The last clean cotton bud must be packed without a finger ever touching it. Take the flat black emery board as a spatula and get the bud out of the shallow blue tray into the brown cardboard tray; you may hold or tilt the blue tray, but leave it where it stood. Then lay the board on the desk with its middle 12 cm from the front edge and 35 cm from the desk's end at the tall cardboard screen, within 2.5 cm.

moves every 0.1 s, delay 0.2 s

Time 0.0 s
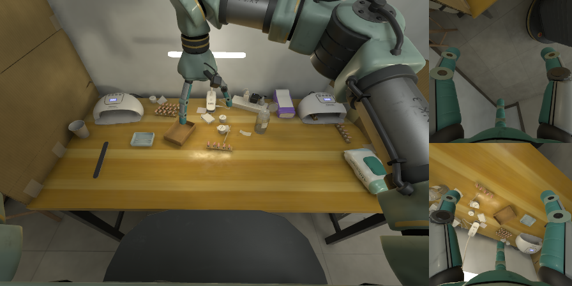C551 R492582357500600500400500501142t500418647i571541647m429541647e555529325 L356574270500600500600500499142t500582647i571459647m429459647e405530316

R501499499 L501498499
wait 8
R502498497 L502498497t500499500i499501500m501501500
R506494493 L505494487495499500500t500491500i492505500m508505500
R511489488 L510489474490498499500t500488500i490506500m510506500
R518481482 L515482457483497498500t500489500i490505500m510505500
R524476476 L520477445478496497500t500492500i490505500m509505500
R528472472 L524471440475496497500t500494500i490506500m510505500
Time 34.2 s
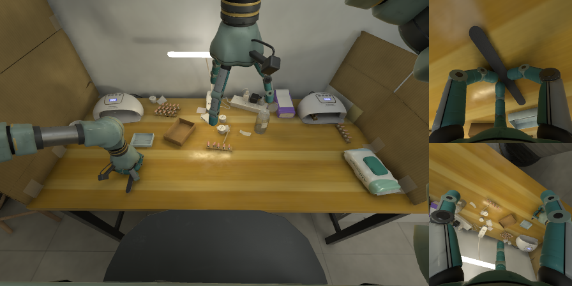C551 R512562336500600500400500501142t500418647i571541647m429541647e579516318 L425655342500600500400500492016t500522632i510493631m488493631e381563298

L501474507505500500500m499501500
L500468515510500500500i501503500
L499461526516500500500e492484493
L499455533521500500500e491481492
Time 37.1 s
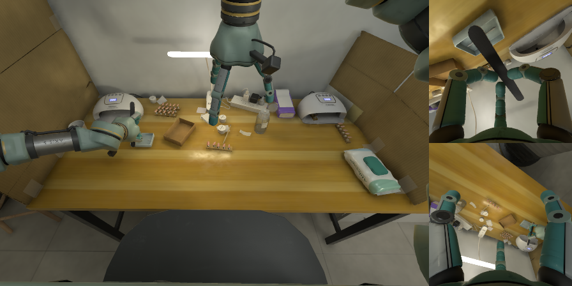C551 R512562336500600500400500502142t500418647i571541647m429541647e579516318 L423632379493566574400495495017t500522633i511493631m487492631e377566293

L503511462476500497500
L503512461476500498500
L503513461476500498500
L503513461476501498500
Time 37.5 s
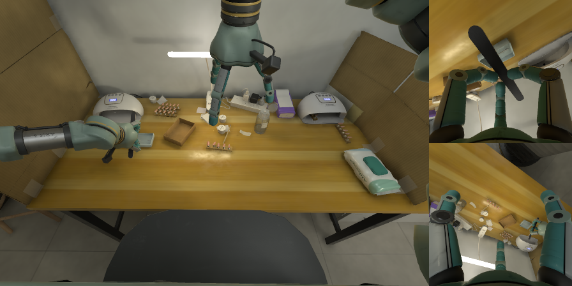C551 R512562336500600500400500501142t500418647i571541647m429541647e579516318 L424635369495580560400496497017t500522633i511493631m487492631e376562293

L503515461476501497500
L503516462476501497500
L503520462476500497500
L503525464477500498500
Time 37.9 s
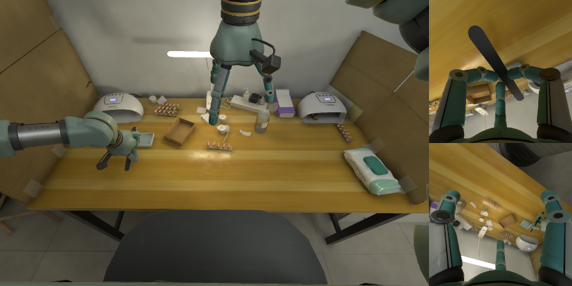C551 R512562336500600500400500502142t500418647i571541647m429541647e579515318 L425640357497592538400498498017t500522633i511493631m487492631e376558293

L503529473483500499500
L502531483
L502525492
L501517496498500500500
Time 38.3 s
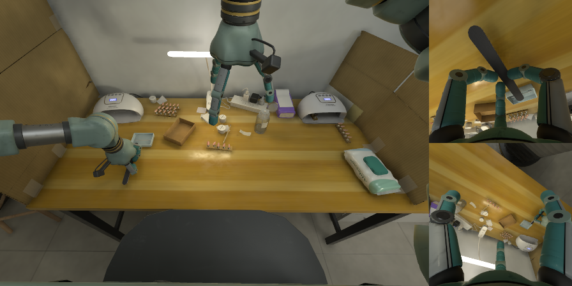C551 R512562336500600500400500501142t500418647i571541647m429541647e579515318 L425649345500599514400500498017t500522633i511493631m487492631e378560295

L501509498
hold
hold
hold
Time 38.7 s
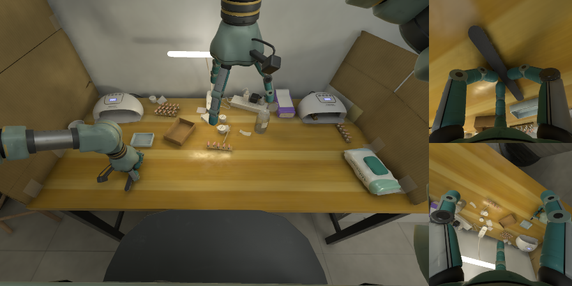C551 R512562336500600500400500501142t500418647i571541647m429541647e579515318 L425655343500599511400500498017t500522633i511493631m487492631e379562296

hold
Li501502500m499501500
Lt500499499i500501500
Lt500501500i501500500m499500500
Lt500503500i501499499m498498500
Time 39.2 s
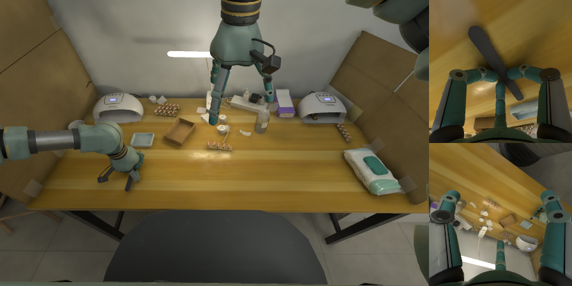C551 R512562336500600500400500501142t500418647i571541647m429541647e579515318 L425655344500599511400500498017t500521632i511493632m486493631e379563296

Lt500504500i503498499m497497500
Lt500507500i510494500m493495500
Lt500511503i517491504m486491504
Lt500512506i517491507m485491507
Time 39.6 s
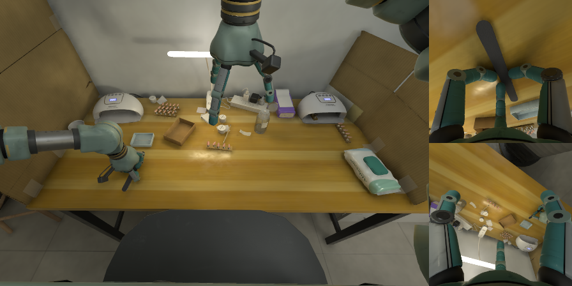C551 R512562336500600500400500502142t500418647i571541647m429541647e579515318 L425655344500599511400500498026t500526632i515491631m483490631e379563296

Lt500507504
Lt500503502i509495505
Li509495505
Lt500502501i510494505
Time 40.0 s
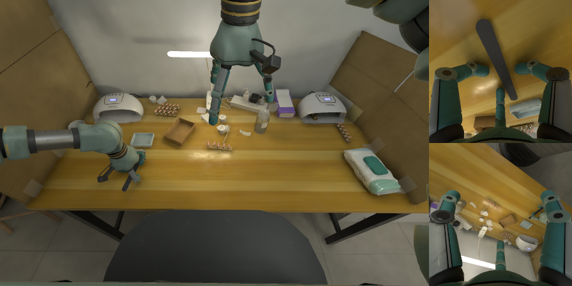C551 R512562336500600500400500501142t500418647i571541647m429541647e579515318 L425654344500599511400500498051t500536637i526485635m469482638e379562296

Lt500500501i511494505
Li512493505
Lt500499500i513493506
L501501497i513493505
L500499497t500501500i513492505
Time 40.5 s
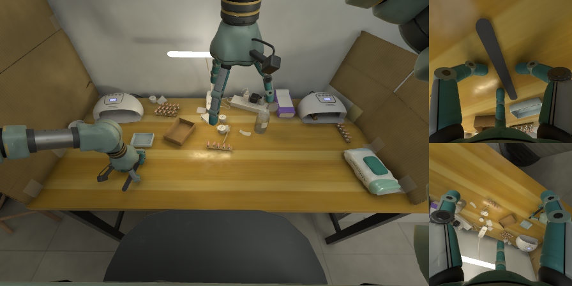C551 R512562337500600500400500502142t500418647i571541647m429541647e578516318 L425654344500599511400500498054t500536638i528484636m468482638e379562296

L500497497t500501501i513492505
L500494497i513492505
L501490497500501500500
L501487498498501500500
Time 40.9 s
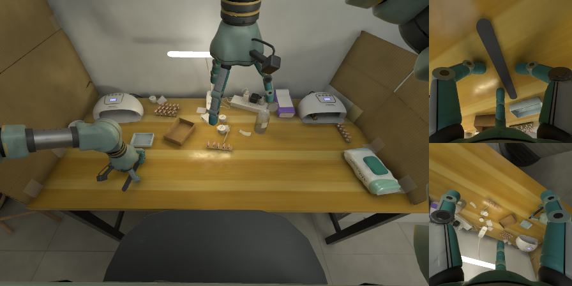C551 R512562337500600500400500501142t500418647i571541647m429541647e578516318 L425653344500599511400500498057t500536638i532482638m468482638e378562296

L500483499496501501500i505498501
L500481500494501501500i495503498
L500481500494502501500i491505497
L501483500494502500500i491505497
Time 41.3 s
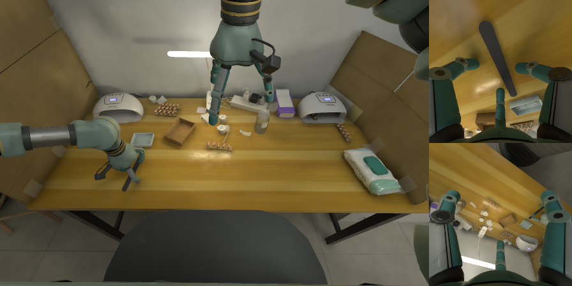C551 R512562336500600500400500501142t500418647i571541647m429541647e579515318 L425651343500600509400500499065t500537639i542475642m468482638e378560296

L501486500495502500500
L501489500496501500500
L500492500497501500500
hold
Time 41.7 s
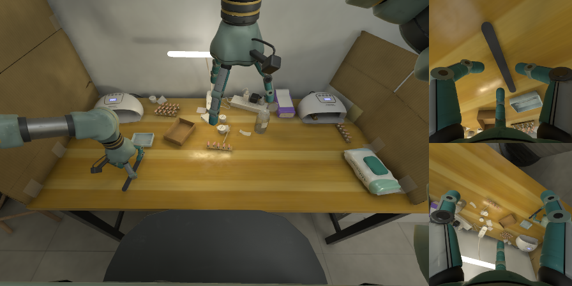C551 R512562336500600500400500501142t500418647i571541647m429541647e579515318 L425645343500600502400500501058t500536639i533481639m468482638e379556298

L500497499
L501498499
hold
hold
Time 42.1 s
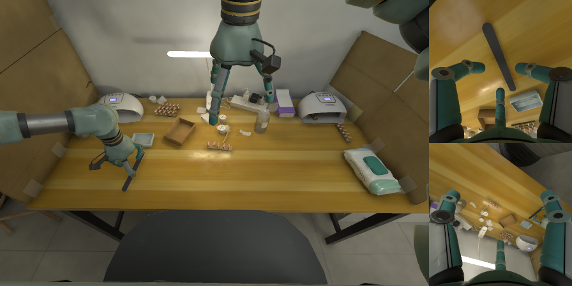C551 R512562336500600500400500501142t500418647i571541647m429541647e579515318 L425644344500600500400500502058t500537639i533481639m468482638e379556298

L501499498500503500500t500497496i495503494m504503494
L501500498500506500500t500496495
L501501497500509500500m504502496
L502501497500511500500t500498497i497502498m503501499
L502501497500510500500
L502500498500509500500t500498499
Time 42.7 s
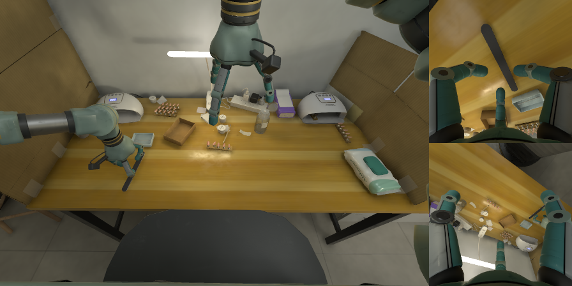C551 R512562336500600500400500501142t500418647i571541647m429541647e579515318 L425645343500600500400500508048t500533634i527484633m473484633e379556298

L501500498t500498500
Lt500498501i495503498m505503498
Lt500499500i499500500m500501500
Lt500499499i496502498m503502498
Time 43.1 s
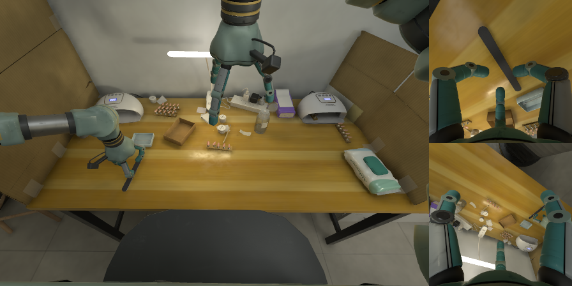C551 R512562336500600500400500501142t500418647i571541647m429541647e579515318 L425645343500600500401500517042t500530633i525486632m475485632e379557298

Li502499501m498499501
hold
L501499499
L501503499
L501508499t500500501
L501514499
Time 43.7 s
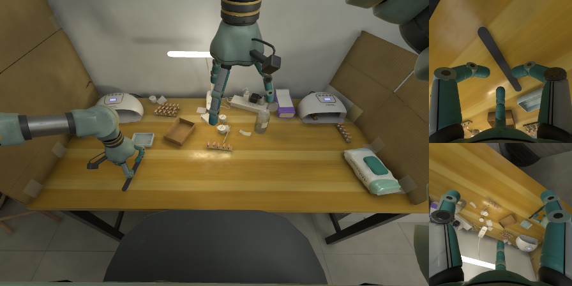C551 R512562336500600500400500501142t500418647i571541647m429541647e579515318 L425645343500600500401500517041t500529632i525486632m475486633e379557298

L501518499
L501520499
L501519499e507509506
L501516499e506507505
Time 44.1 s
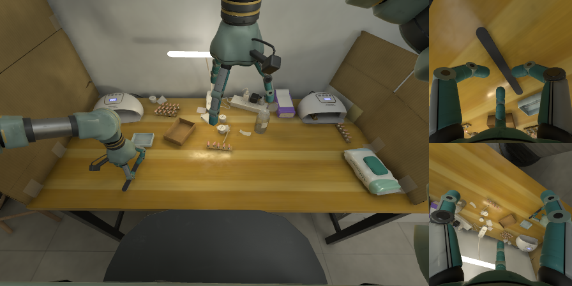C551 R512562336500600500400500501142t500418647i571541647m429541647e579515318 L425650343500600500401500517042t500529633i525486633m475486633e380560298

L501513499
L501510499
L501507499
hold
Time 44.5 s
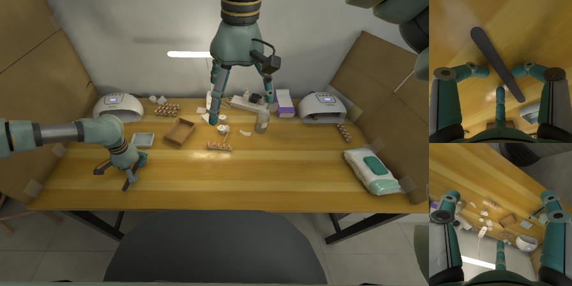C551 R512562336500600500400500501142t500418647i571541647m429541647e579516318 L425655343500600500401500517042t500529633i525486633m475486633e381562299

hold
Lm499499500
hold
Li501499501m498499501
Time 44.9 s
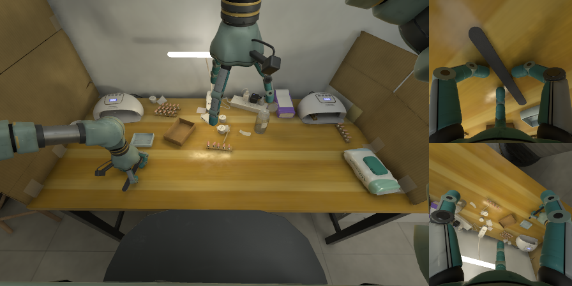C551 R512562337500600500400500502142t500418647i571541647m429541647e578516319 L425656343500600500401500517042t500529632i525486632m475486632e382563300

hold
Lt500496501i497501501m502501501
Lt500495501i496502501m503502501
hold
L500502498t500497500i496502500m504502500
Lt500497500i496502500m504502500
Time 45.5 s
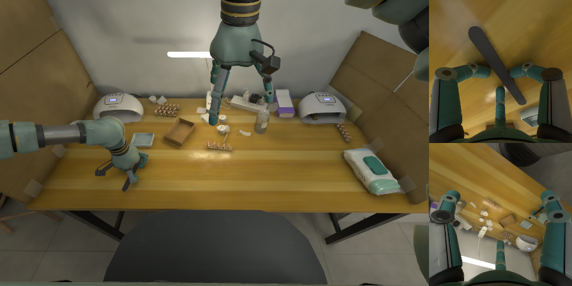C551 R512562337500600500400500502142t500418647i571541647m429541647e578516319 L425656343500600500401500517036t500525632i523487632m477486632e382563300

Lm504502500
Lt500498501i497502501m503502501
Lt500498501i497502501m503502501
Lt500497501i497502501m503502501
